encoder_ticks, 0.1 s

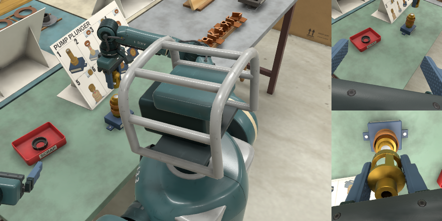R joints 87 51 -72 79 -95 104 -160, 530 -340 198, 0 2 -100, -12 99 1, 42. L joints 40 53 4 132 -81 79 -8, 389 181 374, 49 -77 -41, -87 -48 -15, 110. Torso joints 415. Base. Camera -194 427 1027, 40 -61 -69, -84 -54 -1
3033,2624,1227,2943,972,3230,233,42,2503,2652,2097,3545,1123,2946,1957,110,415,0,0,2048

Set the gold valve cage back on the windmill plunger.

3034,2622,1226,2939,972,3233,232,32,2502,2652,2098,3545,1123,2946,1957,110,415,0,0,2048
